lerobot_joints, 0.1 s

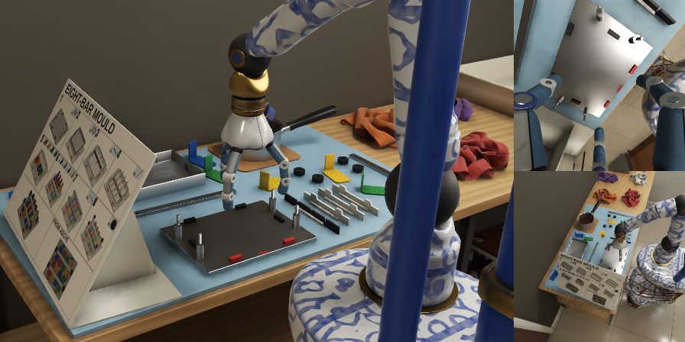R joints -27 5 -9 125 0 50 -162, 378 107 128, 1 0 -100, -100 0 -1, 120, tips 0 -68 147, 59 34 147, -59 34 147. Torso joints 446. Base. Camera -595 789 701, 74 -53 -41, -57 -82 4
{"j1.pos": -27.2, "j2.pos": 4.5, "j3.pos": -8.6, "j4.pos": 125.4, "j5.pos": 0.5, "j6.pos": 49.9, "j7.pos": -161.6, "grip.pos": 84, "thumb_x.pos": 0.0, "thumb_y.pos": -67.9, "thumb_z.pos": 146.8, "index_x.pos": 58.7, "index_y.pos": 33.6, "index_z.pos": 146.7, "middle_x.pos": -58.8, "middle_y.pos": 33.8, "middle_z.pos": 146.8, "t1.pos": 445.6, "forward.pos": 0.0, "left.pos": 0.0, "turn_left.pos": 0.0}

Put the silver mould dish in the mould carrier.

{"j1.pos": -27.0, "j2.pos": 4.5, "j3.pos": -8.6, "j4.pos": 123.6, "j5.pos": 0.5, "j6.pos": 51.7, "j7.pos": -161.9, "grip.pos": 84, "thumb_x.pos": 0.0, "thumb_y.pos": -68.1, "thumb_z.pos": 146.8, "index_x.pos": 59.2, "index_y.pos": 33.7, "index_z.pos": 147.0, "middle_x.pos": -59.5, "middle_y.pos": 33.8, "middle_z.pos": 147.0, "t1.pos": 445.6, "forward.pos": 0.0, "left.pos": -0.1, "turn_left.pos": 0.0}
